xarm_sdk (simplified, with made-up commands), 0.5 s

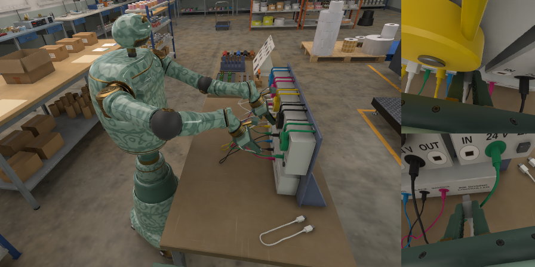R 601 -175 1048, 65 8 -76, 13 -99 1, 15. L 677 19 1070, 62 2 -78, 0 -100 -3, 15. Base. Camera 521 -939 1674, -17 79 -58, 98 17 -5
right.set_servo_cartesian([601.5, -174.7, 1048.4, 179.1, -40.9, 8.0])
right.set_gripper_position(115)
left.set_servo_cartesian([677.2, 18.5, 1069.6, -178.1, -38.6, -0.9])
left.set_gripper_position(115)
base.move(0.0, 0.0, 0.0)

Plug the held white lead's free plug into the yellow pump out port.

right.set_servo_cartesian([599.1, -175.1, 1046.9, 179.2, -40.8, 8.0])
right.set_gripper_position(0)
left.set_servo_cartesian([680.0, 17.1, 1067.5, -178.2, -36.7, -0.9])
left.set_gripper_position(247)
base.move(-0.2, 0.0, 0.0)
